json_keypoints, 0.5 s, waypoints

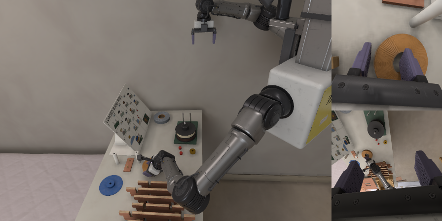R 546 29 574, 0 6 -100, -66 -75 -5, 94. L 451 532 39, 61 32 -73, 60 -79 15, 53. Base. Camera -307 816 987, 70 -41 -59, -57 -81 -12
{"right": {"points": [546.5, 20.9, 693.9, 583.4, 71.6, 576.8, 508.5, -14.2, 571.5]}, "left": {"points": [378.3, 493.1, 126.3, 473.0, 503.4, 44.7, 429.4, 560.7, 33.9]}, "base": [0.0, 0.0, 0.000]}

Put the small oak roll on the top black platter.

{"right": {"points": [546.2, 20.9, 693.2, 583.1, 71.6, 576.1, 508.2, -14.1, 570.8]}, "left": {"points": [378.0, 494.5, 119.5, 463.6, 516.6, 35.8, 438.8, 549.7, 29.6]}, "base": [0.5, -0.1, 0.001]}
